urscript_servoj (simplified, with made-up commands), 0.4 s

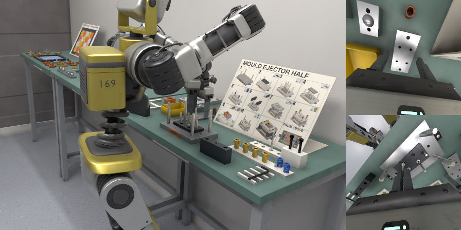R joints 117 -7 -110 106 -68 63 -61, 279 88 107, 0 0 -100, 30 96 0, 5. L joints 103 55 -122 109 -90 67 64, 414 257 29, 1 0 -100, 20 -98 0, 74. Torso joints 422. Base. Camera -265 -1011 488, 38 87 -32, 92 -38 4
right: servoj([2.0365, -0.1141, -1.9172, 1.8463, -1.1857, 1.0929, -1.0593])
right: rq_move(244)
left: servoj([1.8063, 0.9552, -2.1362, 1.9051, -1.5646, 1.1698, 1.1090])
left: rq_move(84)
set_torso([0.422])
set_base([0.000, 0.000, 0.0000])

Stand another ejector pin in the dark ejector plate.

right: servoj([2.0194, -0.1226, -1.9394, 1.8476, -1.2082, 1.0727, -1.0494])
right: rq_move(255)
set_base([0.000, 0.000, 0.0004])
